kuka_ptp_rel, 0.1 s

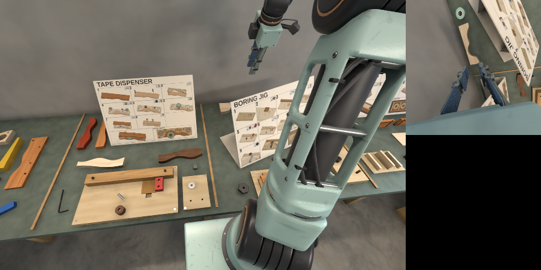R joints 27 23 16 81 -4 61 -99, 604 -141 326, 27 -1 -96, -96 4 -27, 30. Torso joints 430. Base. Camera -5 125 680, 62 -7 -78, -11 -99 0

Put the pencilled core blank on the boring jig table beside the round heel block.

SET_base({forward 0.0, left -3.7, turn_left 0.00})
